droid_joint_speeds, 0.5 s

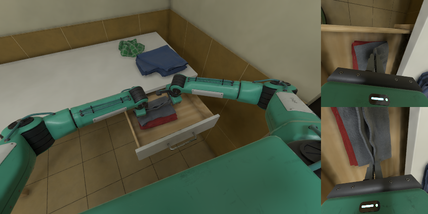R joints 56 49 -77 97 52 -66 -42, 632 -274 778, 33 3 -94, 94 8 34, 4. L joints 67 6 -92 80 48 -77 168, 615 -80 781, 34 -1 -94, 94 -3 34, 4. Torso joints 643. Base. Head -20 52. Camera 127 -28 1427, 58 -21 -79, -34 -94 0

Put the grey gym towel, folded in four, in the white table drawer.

[-0.17, 0.07, -0.04, 0.09, -0.28, 0.19, 0.17, 0.95, -0.34, 0.01, 0.19, 0.08, -0.45, -0.10, -0.01, 0.96, 0.001, 0.000, 0.000, 0.000, 0.00, 0.00]
